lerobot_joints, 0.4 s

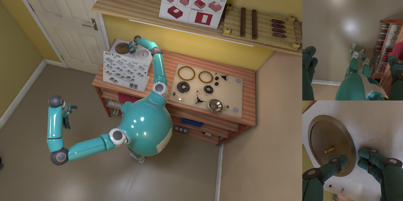R joints 95 72 -115 51 -44 43 -23, 639 -541 953, 48 4 -87, -87 -10 -49, 17, tips 0 -17 145, 12 18 147, -12 17 146. L joints 113 91 -70 108 -60 108 -14, 358 320 1197, 0 0 -100, 47 -88 0, 126, tips 0 75 145, 12 -74 147, -12 -74 147. Torso joints 481. Base. Camera -309 355 2313, 27 -38 -89, -78 -63 3
{"right_j1.pos": 95.5, "right_j2.pos": 71.9, "right_j3.pos": -115.2, "right_j4.pos": 50.5, "right_j5.pos": -44.1, "right_j6.pos": 42.7, "right_j7.pos": -23.3, "right_grip.pos": 14, "right_thumb_x.pos": 0.0, "right_thumb_y.pos": -17.3, "right_thumb_z.pos": 145.1, "right_index_x.pos": 11.5, "right_index_y.pos": 17.6, "right_index_z.pos": 147.0, "right_middle_x.pos": -11.5, "right_middle_y.pos": 16.7, "right_middle_z.pos": 146.4, "left_j1.pos": 112.6, "left_j2.pos": 91.4, "left_j3.pos": -69.8, "left_j4.pos": 108.5, "left_j5.pos": -60.4, "left_j6.pos": 108.5, "left_j7.pos": -14.1, "left_grip.pos": 100, "left_thumb_x.pos": 0.0, "left_thumb_y.pos": 75.1, "left_thumb_z.pos": 145.4, "left_index_x.pos": 11.5, "left_index_y.pos": -74.0, "left_index_z.pos": 146.6, "left_middle_x.pos": -11.5, "left_middle_y.pos": -74.0, "left_middle_z.pos": 146.6, "t1.pos": 480.7, "forward.pos": 0.0, "left.pos": 0.0, "turn_left.pos": 0.0}

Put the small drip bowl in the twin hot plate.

{"right_j1.pos": 97.4, "right_j2.pos": 66.3, "right_j3.pos": -116.2, "right_j4.pos": 38.8, "right_j5.pos": -44.2, "right_j6.pos": 58.6, "right_j7.pos": -24.3, "right_grip.pos": 13, "right_thumb_x.pos": 0.0, "right_thumb_y.pos": -17.4, "right_thumb_z.pos": 145.1, "right_index_x.pos": 11.5, "right_index_y.pos": 17.0, "right_index_z.pos": 146.9, "right_middle_x.pos": -11.5, "right_middle_y.pos": 16.9, "right_middle_z.pos": 146.2, "left_j1.pos": 112.6, "left_j2.pos": 91.4, "left_j3.pos": -69.8, "left_j4.pos": 108.4, "left_j5.pos": -60.4, "left_j6.pos": 108.5, "left_j7.pos": -14.2, "left_grip.pos": 100, "left_thumb_x.pos": 0.0, "left_thumb_y.pos": 75.1, "left_thumb_z.pos": 145.4, "left_index_x.pos": 11.5, "left_index_y.pos": -74.0, "left_index_z.pos": 146.6, "left_middle_x.pos": -11.5, "left_middle_y.pos": -74.0, "left_middle_z.pos": 146.6, "t1.pos": 480.7, "forward.pos": 0.0, "left.pos": 0.0, "turn_left.pos": 0.0}
